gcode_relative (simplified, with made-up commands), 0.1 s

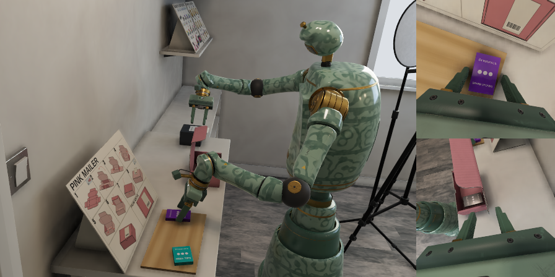R 566 -108 990, -2 61 -79, 100 8 4, 44. L 515 393 828, 41 8 -91, 19 -98 1, 73. Base. Camera 269 1468 1551, 14 -92 -37, -98 -18 7

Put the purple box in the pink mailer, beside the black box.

T2 G91 G1 X-0.5 Y0.1 Z0.1 A0.0 B0.0 C0.0 S59.5
